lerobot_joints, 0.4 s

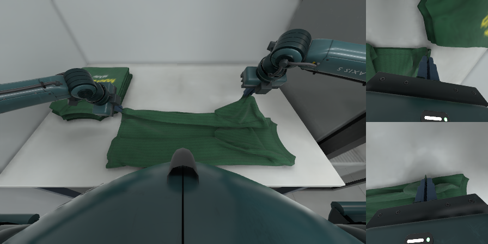R joints 96 57 -97 114 -109 76 63, 500 -241 948, 41 -3 -91, -5 -100 1, 4. L joints 83 62 -97 114 61 -64 -32, 497 266 867, 43 -2 -90, 90 -1 43, 3. Torso joints 357. Base. Head 0 52. Camera 105 0 1278, 61 0 -79, 0 -100 0
{"right_j1.pos": 96.4, "right_j2.pos": 56.6, "right_j3.pos": -96.8, "right_j4.pos": 114.1, "right_j5.pos": -108.9, "right_j6.pos": 76.0, "right_j7.pos": 63.1, "right_grip.pos": 3, "left_j1.pos": 83.5, "left_j2.pos": 61.8, "left_j3.pos": -96.9, "left_j4.pos": 113.6, "left_j5.pos": 60.6, "left_j6.pos": -64.1, "left_j7.pos": -31.6, "left_grip.pos": 3, "t1.pos": 357.2, "forward.pos": 0.0, "left.pos": 0.0, "turn_left.pos": 0.0, "pan.pos": 0.0, "tilt.pos": 52.0}

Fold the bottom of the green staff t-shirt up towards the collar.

{"right_j1.pos": 91.2, "right_j2.pos": 61.9, "right_j3.pos": -99.2, "right_j4.pos": 124.6, "right_j5.pos": -115.6, "right_j6.pos": 74.2, "right_j7.pos": 70.0, "right_grip.pos": 0, "left_j1.pos": 80.1, "left_j2.pos": 65.3, "left_j3.pos": -98.0, "left_j4.pos": 119.7, "left_j5.pos": 51.9, "left_j6.pos": -61.4, "left_j7.pos": -25.7, "left_grip.pos": 2, "t1.pos": 357.1, "forward.pos": 0.1, "left.pos": -0.1, "turn_left.pos": 0.0, "pan.pos": 0.0, "tilt.pos": 52.0}
